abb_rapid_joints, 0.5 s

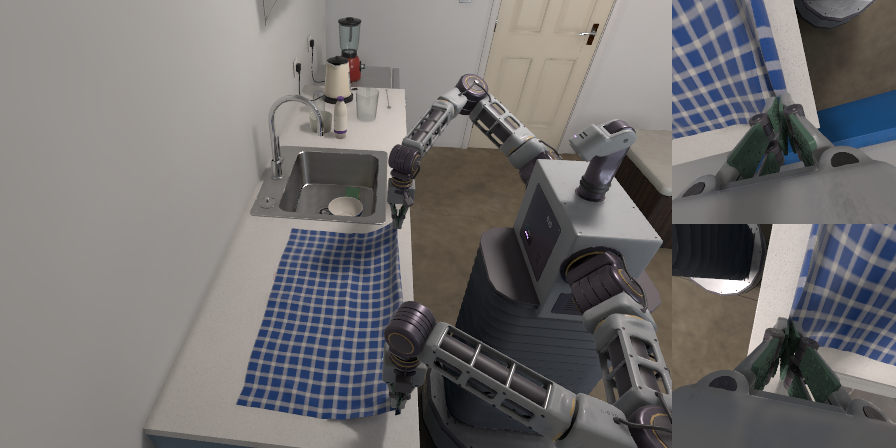R joints 127 43 -119 114 -67 79 -28, 486 -140 1009, -1 -1 -100, 100 0 -1, 3. L joints 124 82 -115 109 -83 97 -64, 485 455 1008, -1 0 -100, -100 1 1, 3. Torso joints 282. Camera 566 908 1844, 9 -77 -64, -99 -11 0
T_ROB_R: MoveAbsJ [126.7,42.8,-118.5,114.0,-66.6,78.6,-28.0], vmax, fine, tool0;
T_ROB_R: g_MoveTo 2.7;
T_ROB_L: MoveAbsJ [124.1,82.0,-114.8,108.8,-82.8,97.1,-64.4], vmax, fine, tool0;
T_ROB_L: g_MoveTo 2.8;
Set_torso [282.0];

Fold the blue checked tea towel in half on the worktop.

T_ROB_R: g_MoveTo 5.2;
T_ROB_L: MoveAbsJ [124.1,82.0,-114.8,108.9,-82.8,97.2,-64.4], vmax, fine, tool0;
T_ROB_L: g_MoveTo 5.8;
